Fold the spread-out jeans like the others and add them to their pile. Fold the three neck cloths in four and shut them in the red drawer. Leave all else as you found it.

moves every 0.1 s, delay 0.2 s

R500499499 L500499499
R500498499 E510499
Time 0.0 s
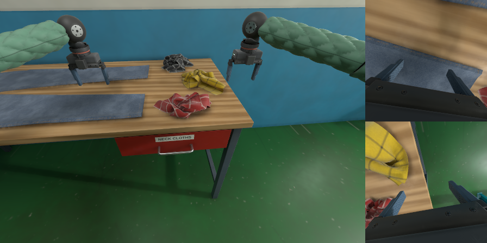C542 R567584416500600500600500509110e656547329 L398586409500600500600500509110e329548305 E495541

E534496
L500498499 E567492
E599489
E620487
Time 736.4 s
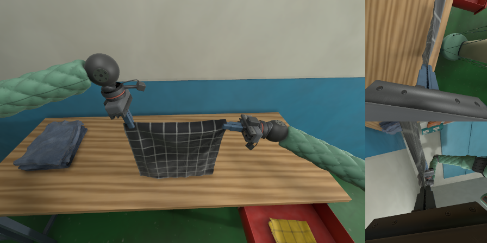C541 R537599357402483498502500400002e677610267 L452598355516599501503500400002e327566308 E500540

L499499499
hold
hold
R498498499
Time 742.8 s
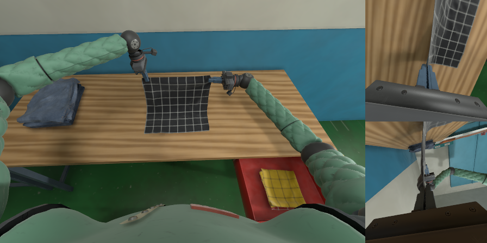C555 R535645423400493497503500400002e630640304 L450644421516599500502500400002e351582331 E500554

R500511509500500499500 L500510510
R500504504 L500504504
hold
hold
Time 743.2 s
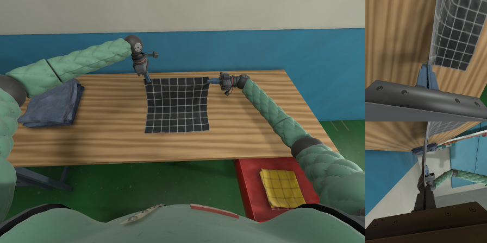C555 R535653430400494497503500400002e623640309 L450652428516599500502500400002e356585333 E500554

hold
hold
hold
R501499500
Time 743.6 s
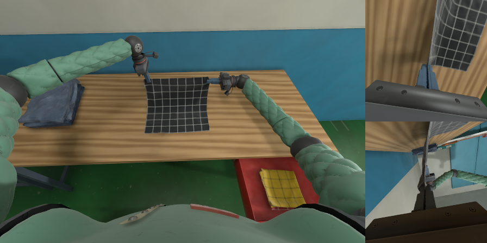C555 R535653430400495497503500400002e623640309 L450652428516599500502500400002e356585333 E500554

hold
hold
R500498499
hold
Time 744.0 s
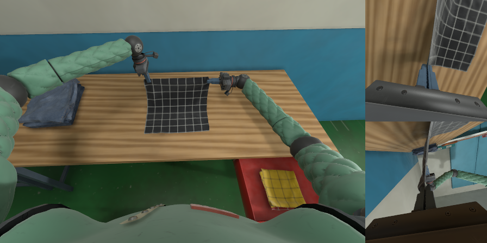C555 R535654431400495497503500400002e623640310 L450652428516599500502500400002e356585333 E500554

hold
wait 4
R501497492501500500500 L500497492501500500500
R501496485503500499500 L500496483502500500500
R500495477505500499500 L500495474503499500500
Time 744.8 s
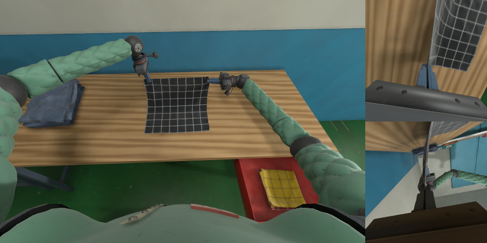C555 R535653430400495497503500400002e622640310 L450652428516599501502500400002e356585333 E500554

R500496472505500499500e510503487 L500496469503499500500e488500490
R501497470506499499500 L500498467504500500500
R501499471507498499500 L501499469504500500500
R500504474509498499500 L500505471504500500500
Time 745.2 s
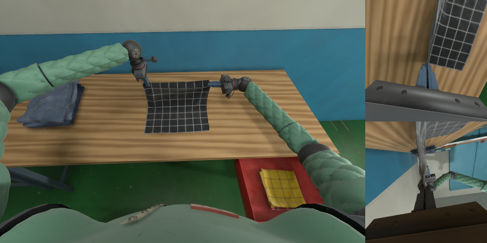C555 R535652422400497497503506400002e629642302 L450651418516599505503504400002e350585328 E500554

R500510475511497499500 L500510472505500500500
R500515474512496499500 L500516472506500500500
R500518475512496498500 L500520473505500500500
R500520476513496498500 L499523474505500500500
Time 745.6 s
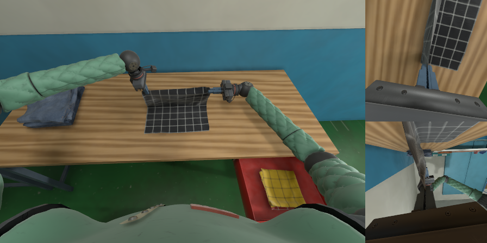C555 R535656409400499493507522403002e633644295 L450654404516598513503513401002e342586321 E500554

R500522477513497498500e498505494 L499524475506500500500e494510489
R499520479512497497500 L500522478506500501500
R499517481512496496500 L499520480506500501500
R500514482512494495500 L500517482506500500500
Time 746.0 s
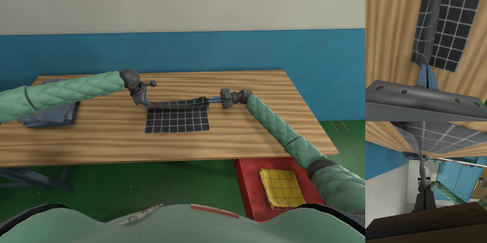C555 R535665399401504488513539409002e634647289 L449665394515596521503521402002e338590314 E500554

R500514482512493494500 L500517482506500500500
R500513484512494493500 L499515484506500500500
R500513484512494493500 L499515484506500500500
R500511485512493492500 L499514485506500500500
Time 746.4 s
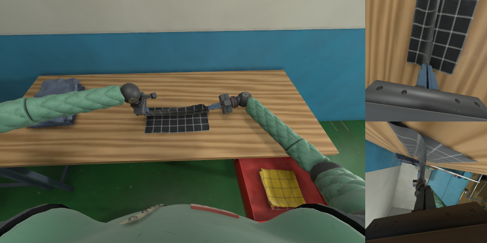C555 R534672392403515481524554419002e636647287 L449674386515594530503530405002e335594308 E500554

R499510487512493492500 L500513486506500500500
R500510487512494493500 L500512488506500500500
R500511488512494493500 L500512488506500500500
R500510489512494493500 L500512488505500500500
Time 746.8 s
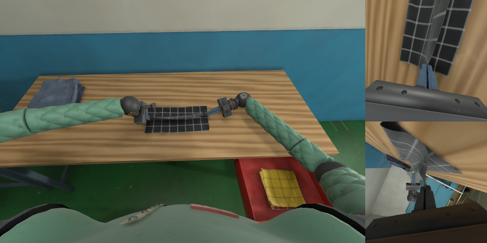C555 R534678387408530476538564433002e639645286 L449680381515591538503538408002e333598303 E500554

R500509490512493493500 L499511489506500501500
R500509490512492493500 L499511490506500501500
R500508491511492494500 L500510491506500500500
R501508491511491495500 L500510491506500500500
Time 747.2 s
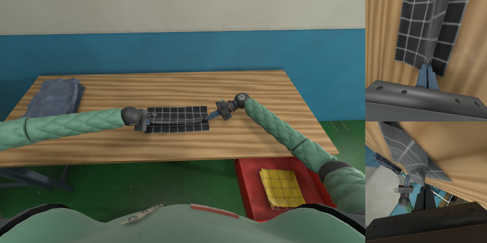C555 R534683382414543474551570449002e642643286 L449686376515588546502546411002e332602298 E500554

R501507492511491495500 L500509492506500500500
R500507493511491495500 L501508493506500500500e502508497
R500507493511491495500 L501507493506500500500
R500505495509493496500 L500505494505500500500
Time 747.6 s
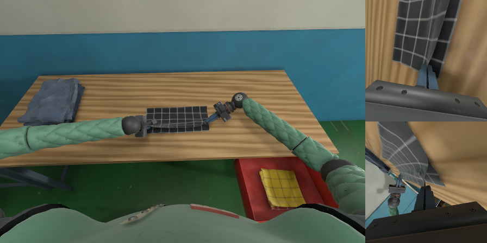C555 R534686379421555471562572469002e643642287 L449690373515583553502553415002e331606294 E500554

R500502497507495497500 L500503496504500500500
R500501498
R500499499501499500500
R500499499
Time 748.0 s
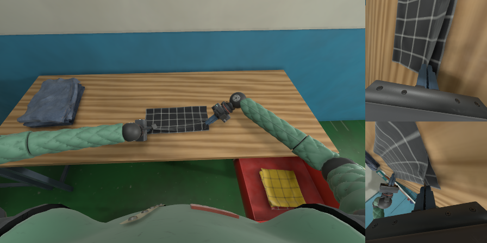C555 R534689377427562471568572484002e644640288 L449693371515580558502559419002e331608292 E500554

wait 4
L501499499
hold
hold
hold
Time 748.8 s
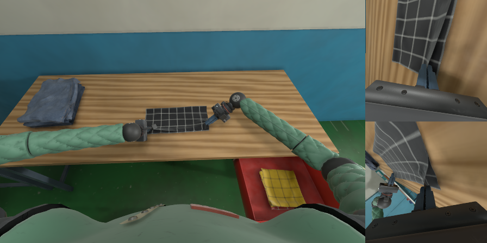C555 R534689377427562471568572484002e643640288 L449693371515580558502559419002e331609292 E500554

R501498499500500500510 L500498499500500500510
R501498499500500500507 L500498499500500500507
hold
R500499499
R500499499500500500507 L501499499500500500507
hold
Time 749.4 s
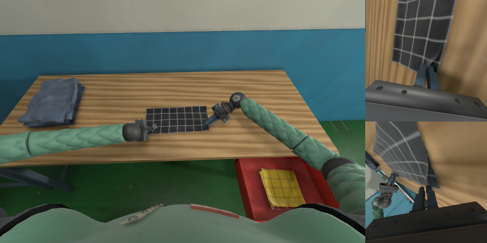C555 R534689377427562471568572484008e644640288 L449693371515580558502559419007e331609292 E500554

L500499498
hold
R502498499 L500499497500500500503
R505498500 L501498495
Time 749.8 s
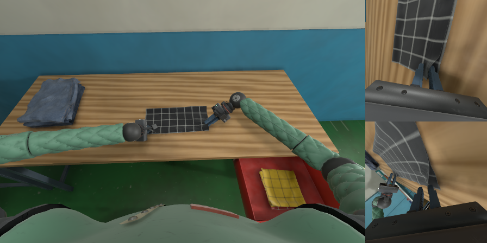C555 R534689377427562471568572484015e643640288 L449693371515580558502559419014e331609292 E500554

R509496501501500500504e502495504 L501497491
R512494501 L500495487
R515490501500500500500 L500490484501500501503
R516486501 L501485481
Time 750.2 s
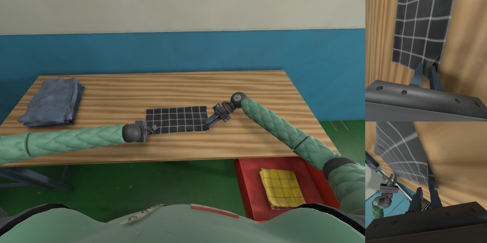C555 R536688378427562471568572484019e645639288 L449692369515580558502558419017e331609291 E500554

R513486501 L501487485
L500493492
hold
L500499500
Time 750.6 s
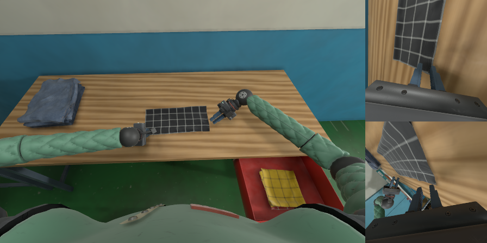C555 R542684379427562471568572484019e648636287 L449688363514580559502559419020e329607288 E500554

hold
hold
hold
R501498498
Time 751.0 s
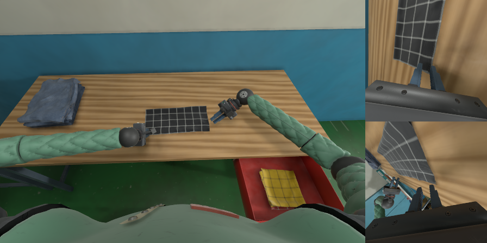C555 R542684379427562471568572484019e649636287 L449688362514580559502559419020e328607288 E500554

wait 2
R500499499
hold
R500498498501500500503 L500498500499499499500
R500496497502499498500 L500495502497497499500
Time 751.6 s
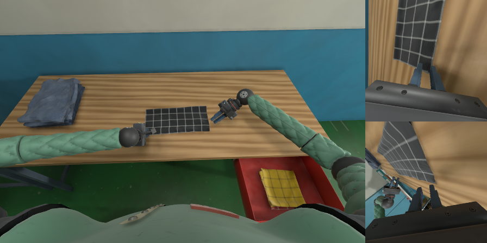C555 R543684378427562471568572484019e649636287 L449688362514580559502559419020e328607288 E500554

R500493495504498497507 L500491505496494498505
R499489494507498495500 L501488509493490496500
R498488492509497493503 L501485512490487496509
R496487492510496493500 L502483514490486495500
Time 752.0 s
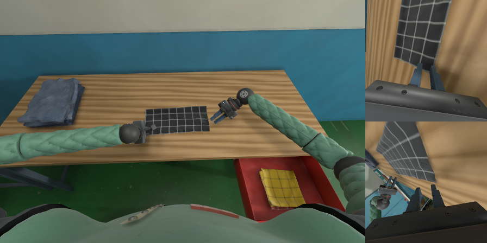C555 R543682377430566473570570489026e650635287 L449685364512582556509555417023e329607289 E500554

R495487493511496493504 L502485514490486495503e510497520
R494488493511497493500 L503487514489487495500
R493490493510497493504 L505488514489487495504
R492492494510496493500 L505489514490486495500
